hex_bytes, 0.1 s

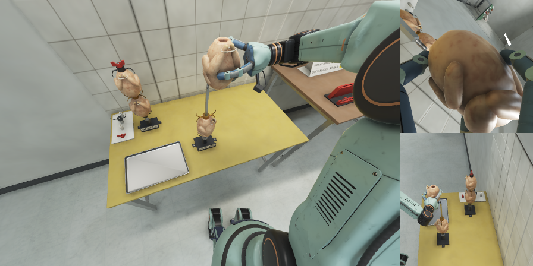R 59 233 406, -98 19 -10, -15 -94 -32, 99, tips 0 -60 147, 53 28 147, -45 27 147. Base. Head 0 56. Camera 754, 0 83 56, 100 0 0

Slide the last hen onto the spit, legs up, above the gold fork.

7D97F67DE7E08157C36818008008007F08017FA7F2801804800800800800800
